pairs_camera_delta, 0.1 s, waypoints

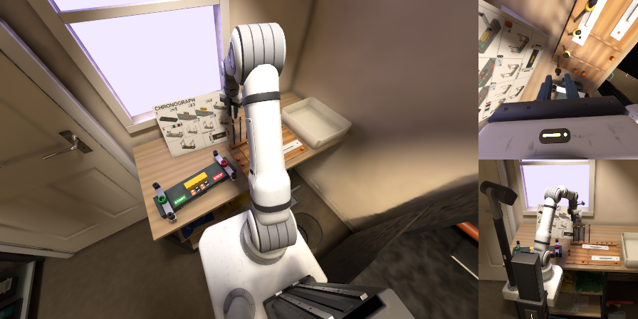R -33 -229 824, 1 60 80, 86 40 -31, 24. Base. Head -23 54. Camera 776, 0 -59 -81

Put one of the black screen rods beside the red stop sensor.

position x=+1 y=+8 z=+12 | base forward=+1 left=+0 turn_left=+0.0 | head pan=+0.5 tilt=+0.0
